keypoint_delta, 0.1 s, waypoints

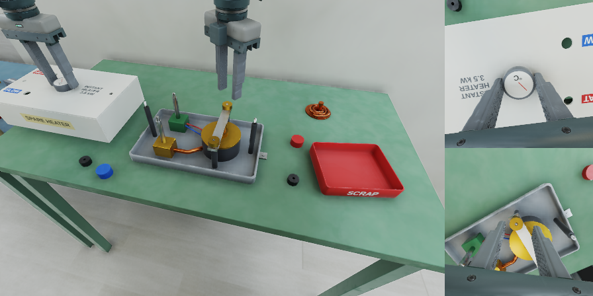R 19 307 491, 0 100 0, 63 0 -78, 45. L -445 324 554, 0 100 0, -97 0 23, 52. Camera 1279, 0 73 68, 100 0 0

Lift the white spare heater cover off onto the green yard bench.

R493512502547500514454500486 L500533500511501497492500501
